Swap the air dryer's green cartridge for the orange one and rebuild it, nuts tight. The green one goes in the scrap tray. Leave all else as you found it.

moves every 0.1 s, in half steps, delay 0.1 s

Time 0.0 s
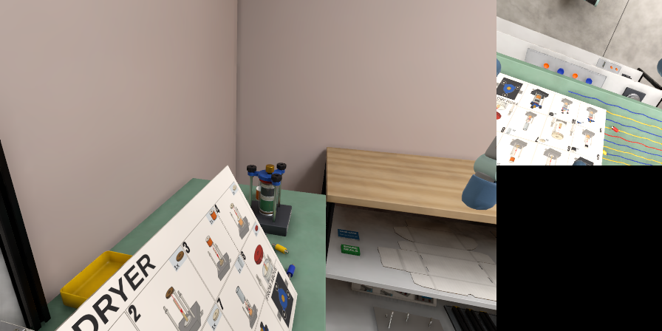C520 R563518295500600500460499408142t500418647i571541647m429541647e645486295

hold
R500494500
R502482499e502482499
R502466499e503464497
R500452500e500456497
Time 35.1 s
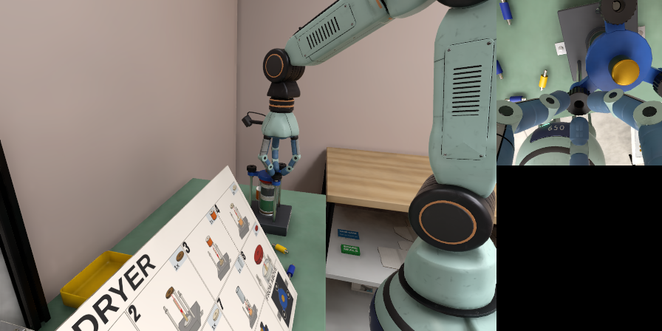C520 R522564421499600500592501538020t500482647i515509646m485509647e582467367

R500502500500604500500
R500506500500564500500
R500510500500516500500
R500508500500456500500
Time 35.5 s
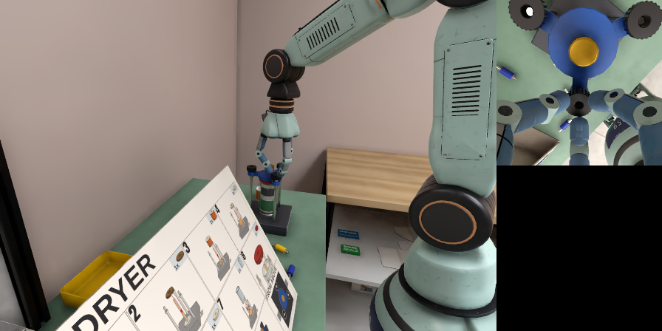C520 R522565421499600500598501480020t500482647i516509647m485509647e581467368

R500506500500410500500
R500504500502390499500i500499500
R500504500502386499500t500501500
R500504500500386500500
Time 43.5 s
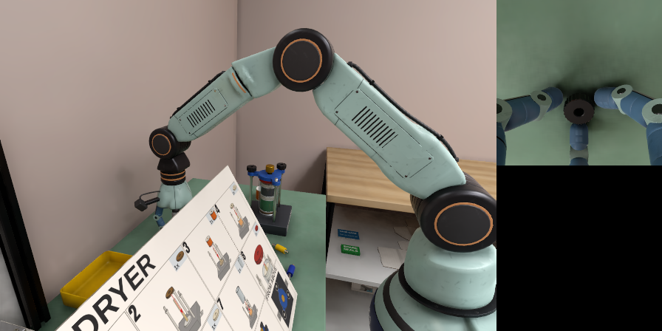C520 R457607410499600500472500596036t500473646i522513646m478513646e528499386

hold
hold
R500482500
R501464502500502500500
R510446505500516500500
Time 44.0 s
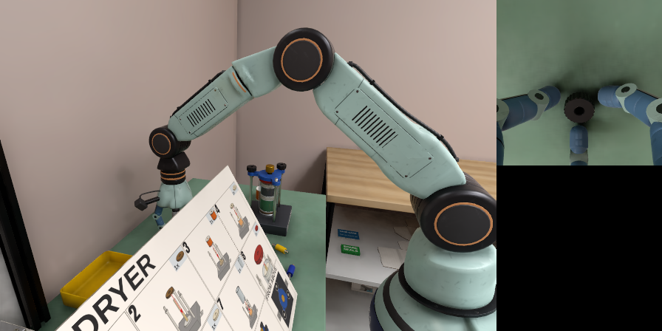C520 R458605410499600500472500596040t500472646i524514646m475514647e529499386

R524430511500534500500t500506500i495497500m505497500
R544418522500558500500t500501500i498499500m502499500
R562412527500580500500t500505499i494496498m507496498
R570408532500590500500t500505500i496498500m505498500
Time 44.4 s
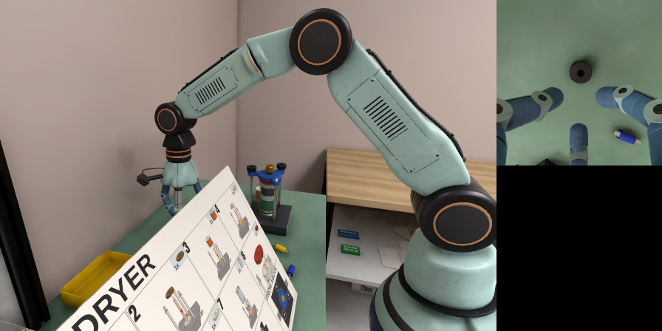C520 R463591413499600500497500600034t500475646i522512646m478512647e537491385

R571408534499594498500t500504500
R573406534499598498500t500504501i498499501m503499501
R574410536499598498500t500501500i499500500m501499500
R584426540499600498500t500505498i494496497m506496497
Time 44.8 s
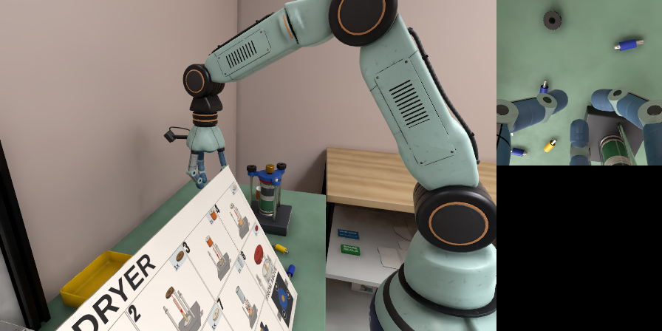C520 R480568421498600500570501572024t500481647i518510646m483510647e556477382

R596444544499602498500t500501500i498499500m501499500
R603468549501600497500t500503499i497498499m504498498
R610488552501598497500t500506498i493496497m508496497
R611498553499596498500t500499501i502501501m499501501
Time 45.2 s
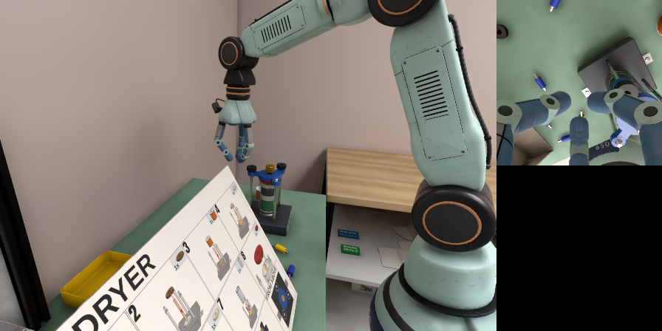C520 R502558431498600500600502504016t500484646i514508645m487508645e569471378

R607502551499592498500i503502502m496502502
R593504543501580497500
R572506533501562497500
R543516520501538497500
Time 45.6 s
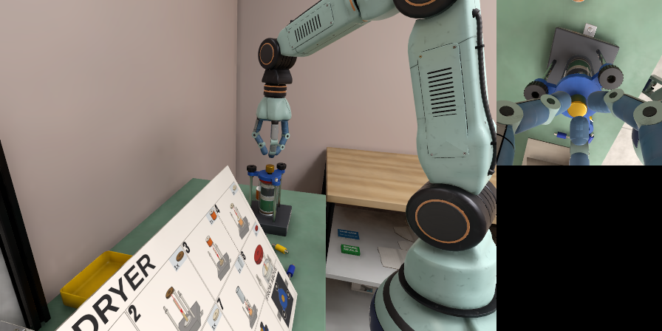C520 R521558440498600500586501448019t500482647i515509646m486508646e575470376

R522524512501518497500
R508518505501506497500
hold
R500500500500500500500
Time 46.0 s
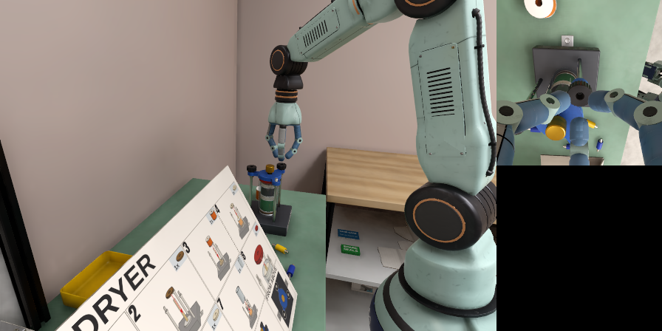C520 R528561443499600500574500433020t500482647i516509646m485509646e575469376

hold
R500502500
R500514500
R500526500
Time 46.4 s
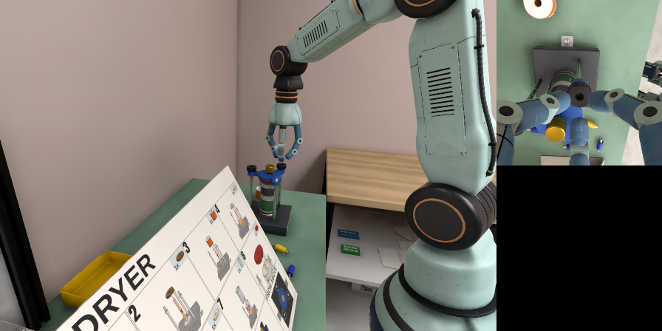C520 R528562443499600500574501433020t500482647i516509646m485509646e575470377

R500526500
R500518500500492500500
R500508500500450500500
R500506500500406500500
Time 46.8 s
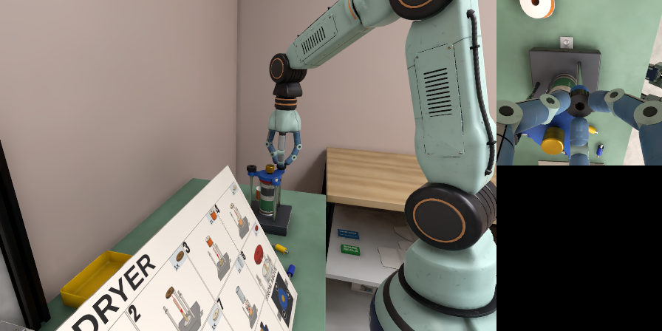C520 R528566443499600500579501439020t500482647i515509646m485508646e574470378

R500506500500386500500
R500506500500380500500i501499501
R500506500500380500500m500502502
R500506500500380500500i501498501m500503502
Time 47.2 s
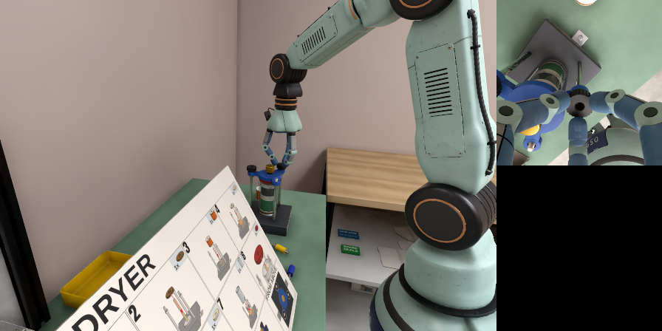C520 R528566443499600500600501507020t500482647i515510646m485507646e574470378

R500506500500380500500
R500506500500378500500t500500499i501498500
R500506500500380500500m499503501
R500506500500382500500m499504502
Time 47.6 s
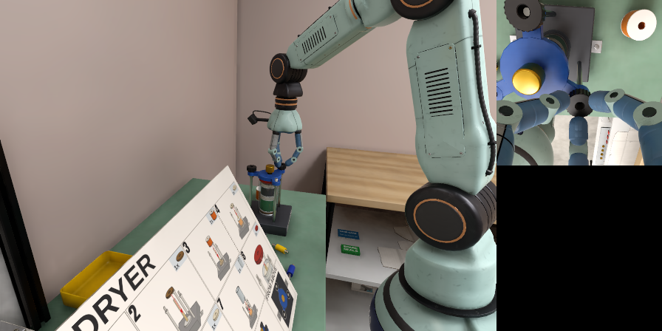C520 R528566443499600500556500583020t500482647i515510647m485508646e574470377

R498506501500382500500i501498500
R498506501499380498500t500500501
R498506501499380498500i501498500
R500506500498380501500m499504501
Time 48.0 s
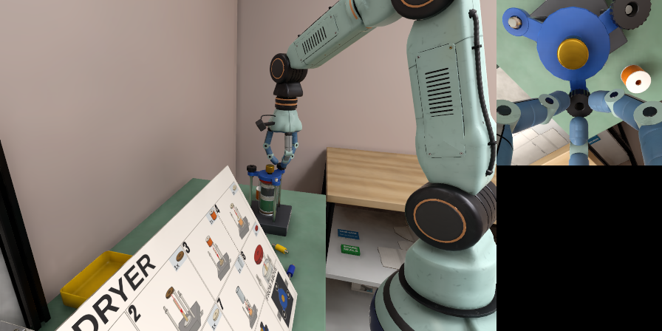C520 R528566443500600501472499596020t500482646i516509647m485508647e574470377

R500506500498380501500i501498500
R500506500500382500500
R498506501500380500500
R500504500499378498500t500501500
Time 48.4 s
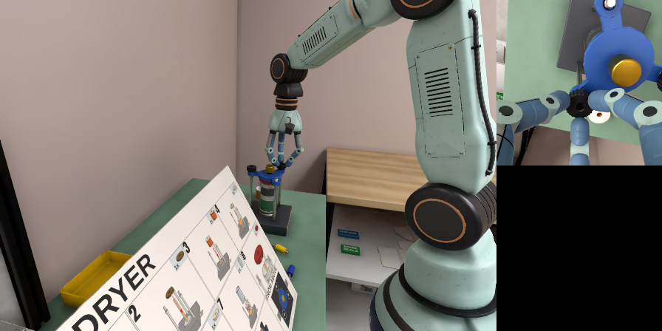C520 R528566443499600500404499528022t500482647i516509646m484511647e574470377

R500504500499378498500
R500504500500380500500m500499500
R500504500500380500500i500498501
R500504500500380500500t500501499m501498499
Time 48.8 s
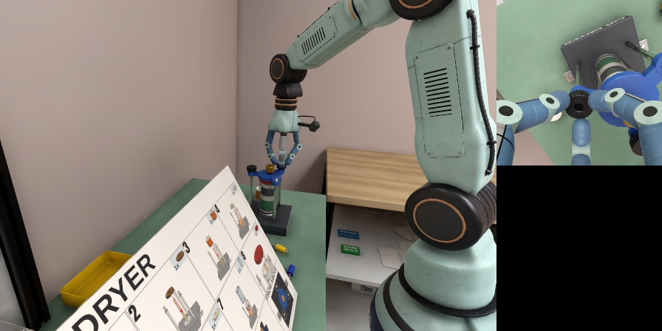C520 R528566443499600500418499442022t500482647i516509646m483512648e574470378

R498502501500380500500
R500504500500380500500m502498499
R500504500500382500500m502498499
R500502500500388500500i500499499m502498499
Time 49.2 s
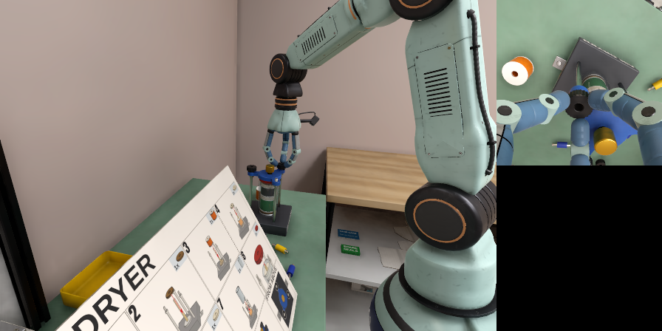C520 R528566443500600500483500401022t500481646i516509647m483511647e574470378

R498502501500430500500t500502500
R498504501501474502500m503498499
Rm503497499
Ri499498500
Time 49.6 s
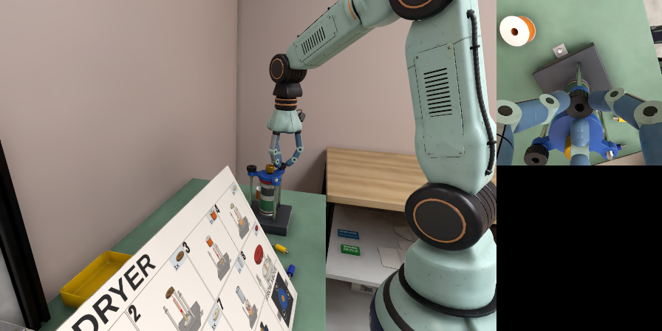C520 R528566443499600500535501406022t500482647i516509647m483510647e574470377

R500502500t500499500i501500500m501498499
R500496500t500499499m500498498
R500492500500508500500t500499499i502500500
R500494500500548500500i501501500m500499499
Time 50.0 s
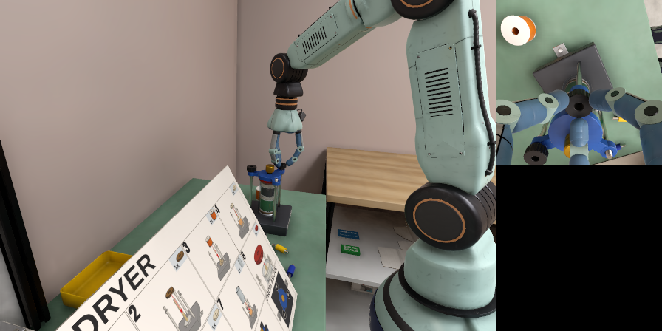C520 R528565443499600501533501406022t500481646i517509647m484508646e574470377

R500498500500594500500m499501501
R500500500500614500500t500499501m499502501
R500500500498616501500
R500500500498618501500
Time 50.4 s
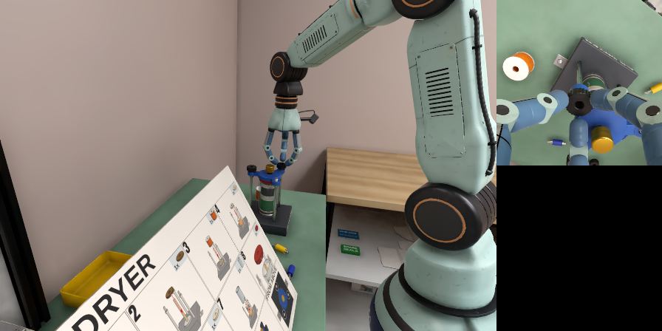C520 R528565443499600501467500406024t500480646i518510647m483510646e574470377

R500500500500618500500
R499500498500620500500
R500500500500620500500
R500500500498618501500
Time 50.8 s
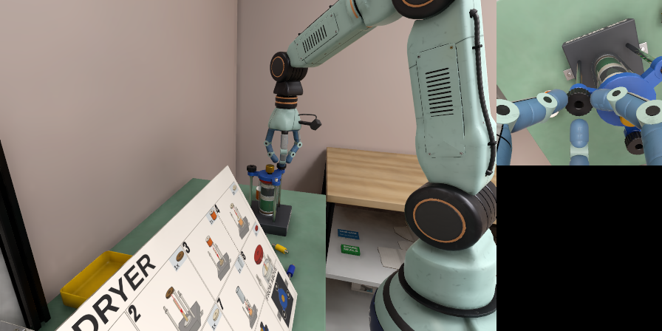C520 R528565443499600501403499477025t500479647i518510647m483510646e574470377

R500500500498618501500
R500500500500618500500
R500500500500618500500
R500500500500618500500
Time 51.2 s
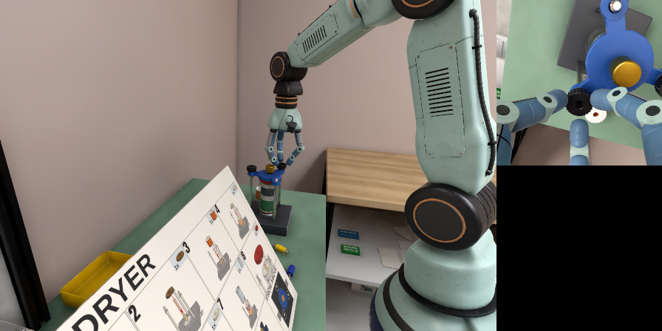C520 R528565443499600501421499561025t500479647i518510647m483510646e574470377

R500500500500618500500
R500500500500618500500
R500500500498618501500t500501500i499500500
R500500500500620500500t500506498i493496497m507496497
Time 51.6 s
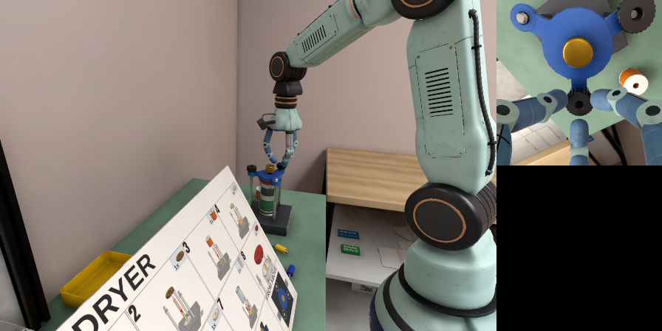C520 R528565443500600500487500599025t500479647i518510647m483510646e574470377

R500500500500620500500t500501500i499499500m501500500
R500500500501618502500t500507497i491495496m509495496
R501500502501620502500t500499500i502501501m498501501
R500500500500618500500t500499501
